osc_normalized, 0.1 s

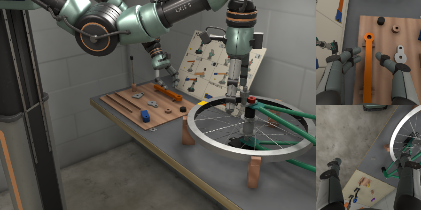R 619 -136 1159, 0 0 -100, 0 100 0, 126, tips 0 -75 146, 12 74 147, -12 74 147. L 270 528 867, 51 -36 -78, -58 -82 0, 33, tips 0 26 146, 12 -25 147, -12 -24 146. Base. Camera 681 -831 1461, -29 85 -44, 95 32 -2

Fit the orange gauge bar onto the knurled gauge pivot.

[0.000, 0.000, 0.000, 0.000, 0.000, 0.000, -1.00, 0.000, 0.000, 0.000, 0.000, 0.000, 0.000, 0.000, 0.000, 0.000, 0.001, -0.004, -0.026, 0.000, 0.000, 0.000, 0.49, 0.000, -0.006, 0.000, 0.000, 0.009, -0.001, 0.000, 0.006, 0.000, 0.000, 0.000, 0.000]
